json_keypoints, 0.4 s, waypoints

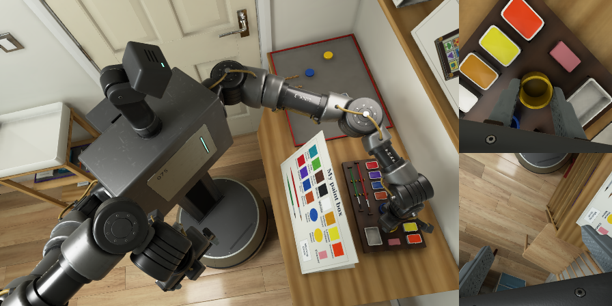R 354 -154 491, 0 0 -100, 0 100 0, 110. L 670 340 50, 14 -3 -99, -23 -97 0, 39. Base. Camera 533 -78 1178, -39 21 -90, 73 67 -16
{"right": {"points": [353.4, -154.4, 610.5, 353.5, -219.1, 490.4, 353.5, -89.1, 490.6]}, "left": {"points": [652.4, 343.8, 168.2, 662.8, 311.6, 49.4, 676.4, 368.7, 49.7]}, "base": [0.0, 0.0, 0.000]}

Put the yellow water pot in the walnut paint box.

{"right": {"points": [353.7, -154.3, 610.4, 353.9, -219.1, 490.3, 353.9, -89.1, 490.5]}, "left": {"points": [652.6, 344.0, 167.8, 661.7, 306.9, 49.0, 677.7, 373.7, 49.2]}, "base": [0.2, 0.0, 0.000]}
